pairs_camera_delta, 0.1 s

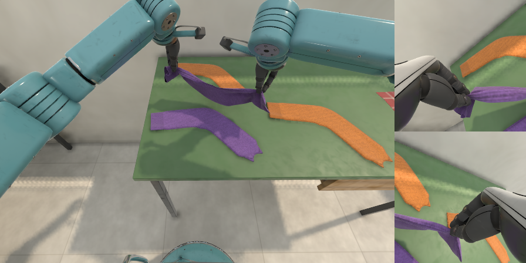R 182 -127 500, 0 58 82, 66 -61 43, 0, tips 14 39 124, 21 48 125, 5 49 125. L -74 -211 559, 0 58 81, 12 81 -58, 0, tips 14 -37 125, 20 -51 126, 4 -51 126. Base. Head 0 54. Camera 1286, 0 -58 -81

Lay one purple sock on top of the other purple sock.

R: position x=-10 y=+41 z=+10 rotation rx=+0.1 ry=+0.3 rz=-0.1 thumb thumb_x=+3 thumb_y=+28 thumb_z=-13 index index_x=-2 index_y=-17 index_z=-8 middle middle_x=+0 middle_y=-9 middle_z=-5 | L: position x=-10 y=+41 z=+11 rotation rx=+0.5 ry=+0.0 rz=-0.1 grip=+1 thumb thumb_x=+4 thumb_y=-31 thumb_z=-13 index index_x=-1 index_y=+21 index_z=-9 middle middle_x=+1 middle_y=+9 middle_z=-5
